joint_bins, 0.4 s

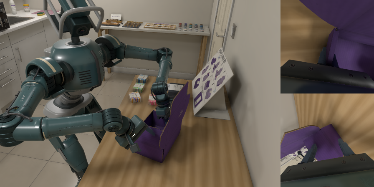R joints 88 58 -87 101 -71 55 -117, 511 -166 127, 24 61 -76, -36 -67 -65, 71. L joints 85 30 -97 101 -115 76 -102, 506 96 19, 33 1 -94, 5 -100 1, 9. Torso joints 311. Base. Camera 822 -729 706, -44 74 -50, 85 52 1

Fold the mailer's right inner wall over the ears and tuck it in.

135 108 115 144 69 122 134 163 128 128 128 128 128 128 128 0 128 128 128 128
